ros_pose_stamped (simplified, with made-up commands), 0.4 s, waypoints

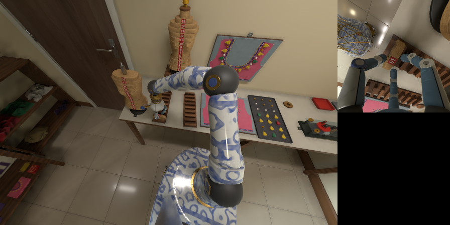R 368 377 80, 0 0 -100, 99 17 0, 38, tips 0 -27 146, 24 13 146, -23 13 147. Base. Camera 5 174 743, 50 18 -84, 33 -94 0
pose: {position: {x: 0.3682, y: 0.3771, z: 0.0798}, orientation: {x: 0.645, y: 0.764, z: 0.002, w: 0.000}}
gripper: {position: 0.0376}
thumb: {thumb_x: 0.0000, thumb_y: -0.0269, thumb_z: 0.1465}
index: {index_x: 0.0235, index_y: 0.0133, index_z: 0.1464}
middle: {middle_x: -0.0230, middle_y: 0.0132, middle_z: 0.1466}
base: {forward: 0.0000, left: 0.0000, turn_left: 0.000}

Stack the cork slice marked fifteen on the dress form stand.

pose: {position: {x: 0.3691, y: 0.3774, z: 0.0658}, orientation: {x: 0.645, y: 0.764, z: 0.003, w: 0.000}}
gripper: {position: 0.0382}
index: {index_x: 0.0231, index_y: 0.0132, index_z: 0.1467}
middle: {middle_x: -0.0232, middle_y: 0.0133, middle_z: 0.1467}
base: {forward: 0.0001, left: 0.0001, turn_left: 0.000}
